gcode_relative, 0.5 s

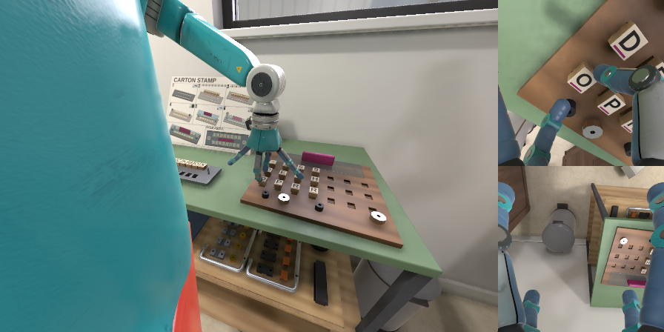R 450 -108 410, -1 0 -100, 0 100 0, 126, tips 0 -73 123, 72 0 123, 0 72 123, -72 0 123. L 342 384 52, 0 0 -100, 79 62 0, 34, tips 0 23 123, 96 0 109, 0 -24 123, -96 0 108. Base. Head 60 30. Camera 122 78 290, 43 75 -50, 87 -50 0

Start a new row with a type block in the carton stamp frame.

T2 G91 G1 X1.9 Y1.4 Z-12.5 A0.0 B0.0 C0.0 S34.1
